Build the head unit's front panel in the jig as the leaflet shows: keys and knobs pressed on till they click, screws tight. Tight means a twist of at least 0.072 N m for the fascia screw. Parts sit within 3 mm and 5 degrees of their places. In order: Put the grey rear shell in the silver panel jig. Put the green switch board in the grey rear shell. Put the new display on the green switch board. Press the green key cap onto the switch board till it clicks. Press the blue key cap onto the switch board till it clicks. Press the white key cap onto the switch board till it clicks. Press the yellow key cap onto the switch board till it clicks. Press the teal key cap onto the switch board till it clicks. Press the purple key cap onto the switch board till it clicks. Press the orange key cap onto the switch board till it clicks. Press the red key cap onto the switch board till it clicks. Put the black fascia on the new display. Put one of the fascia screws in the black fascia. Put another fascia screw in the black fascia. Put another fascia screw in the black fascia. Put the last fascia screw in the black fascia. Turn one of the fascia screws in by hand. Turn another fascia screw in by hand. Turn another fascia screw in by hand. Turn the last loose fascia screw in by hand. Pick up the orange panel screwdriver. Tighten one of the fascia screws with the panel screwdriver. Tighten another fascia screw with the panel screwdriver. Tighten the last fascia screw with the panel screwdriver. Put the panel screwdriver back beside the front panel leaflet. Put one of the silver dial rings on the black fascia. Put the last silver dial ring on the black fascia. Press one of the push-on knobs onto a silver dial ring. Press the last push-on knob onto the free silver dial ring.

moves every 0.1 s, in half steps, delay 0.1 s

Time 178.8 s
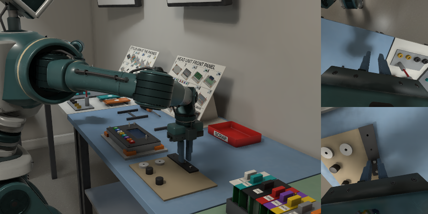C516 R517618513501600501588499547017e493542443 L401594649500600500452500588023e326541642

R498510499
R500504500
hold
hold
R500500500500500500483
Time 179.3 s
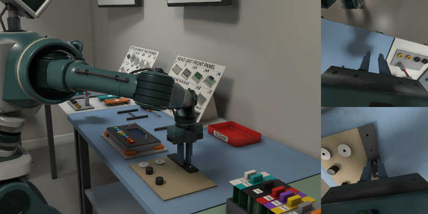C516 R516620513501600501588499547017e493543444 L401594649500600500452500588023e326541642

hold
hold
hold
R500498500
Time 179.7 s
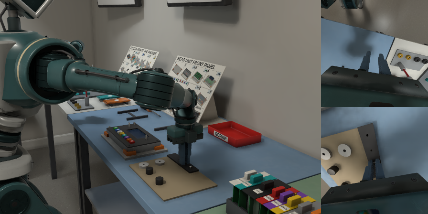C516 R516620513501600501588499547008e493543444 L401594649500600500452500588023e326541642

R500494500
R500484500
R500464500
R499444502
